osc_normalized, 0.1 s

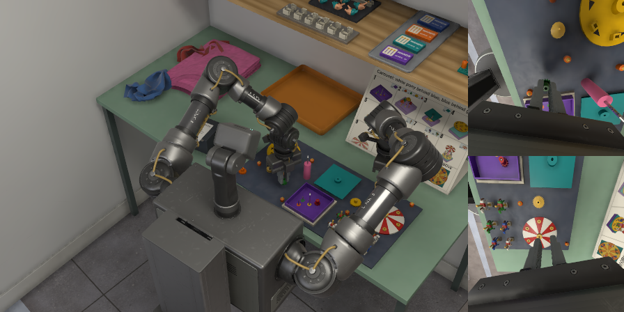R 596 -178 157, 0 0 -100, 98 17 0, 18. L 488 125 58, 0 0 -100, 90 -44 0, 11. Base. Camera -653 -636 1566, 53 46 -71, 61 -79 -5

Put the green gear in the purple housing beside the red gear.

[0.000, 0.000, 0.000, 0.000, 0.000, 0.000, 0.68, -0.009, -0.117, 0.027, 0.002, -0.001, -0.128, 0.86, 0.000, 0.000, 0.000]
